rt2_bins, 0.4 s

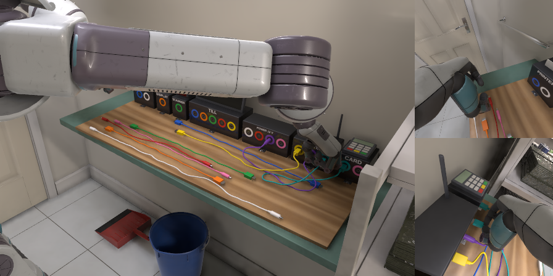R 739 -486 53, 13 16 -98, 5 -99 -16, 0, tips 25 51 131, 28 71 134, 9 54 87. L 558 330 150, 28 4 -96, 9 -100 -2, 11, tips 24 -36 133, 26 -81 135, 8 -54 93. Base. Camera -223 -839 730, 66 55 -51, 64 -77 0

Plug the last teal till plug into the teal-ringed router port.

0 128 128 128 128 128 128 254 127 125 130 127 131 130 128 129 129 128 128 128 128 128 128 231 128 128 128 128 128 128 128 128 128 128 128 128
